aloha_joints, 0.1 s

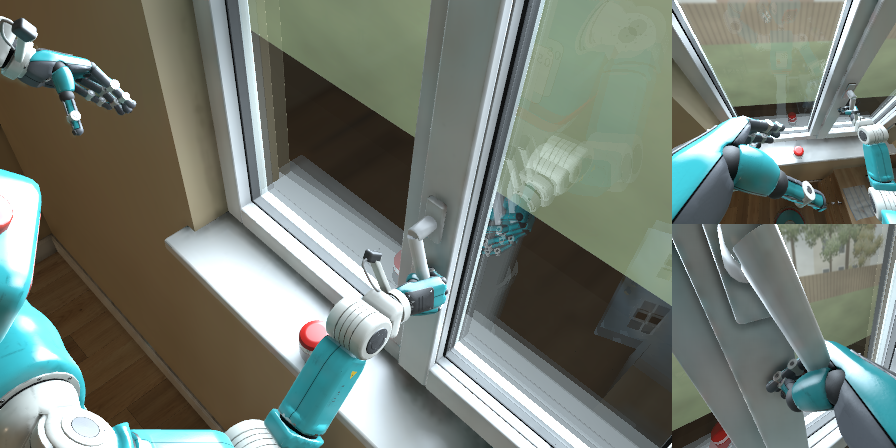R joints 45 25 -8 85 21 -54 77, 507 -227 1574, 71 56 -42, 65 -76 9, 0, tips 8 36 75, 12 20 77, 2 29 83, -8 29 81, -18 43 72. L joints 139 41 -66 92 -68 98 -72, 239 39 1830, 5 -74 -67, -92 -30 25, 63, tips 10 8 81, 14 -69 82, 3 -70 83, -8 -70 80, -19 -69 68. Torso joints 882. Camera 25 -555 2308, 46 48 -75, 73 -69 0
[2.430, 0.713, -1.159, 1.601, -1.181, 1.709, -1.261, 1.00, 0.010, 0.008, 0.081, 0.014, -0.069, 0.082, 0.003, -0.070, 0.083, -0.008, -0.070, 0.080, -0.019, -0.069, 0.068, 0.791, 0.433, -0.145, 1.488, 0.358, -0.949, 1.341, 0.00, 0.008, 0.036, 0.075, 0.012, 0.020, 0.077, 0.002, 0.029, 0.083, -0.008, 0.029, 0.081, -0.018, 0.043, 0.072, 0.882]

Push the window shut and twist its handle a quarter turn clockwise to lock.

[2.427, 0.727, -1.157, 1.602, -1.179, 1.712, -1.271, 1.00, 0.010, 0.008, 0.081, 0.014, -0.069, 0.082, 0.003, -0.070, 0.083, -0.008, -0.070, 0.080, -0.019, -0.069, 0.068, 0.776, 0.325, -0.112, 1.500, 0.311, -0.964, 1.474, 0.00, 0.014, 0.051, 0.064, 0.010, 0.011, 0.070, 0.005, 0.017, 0.075, -0.008, 0.029, 0.081, -0.018, 0.040, 0.071, 0.882]
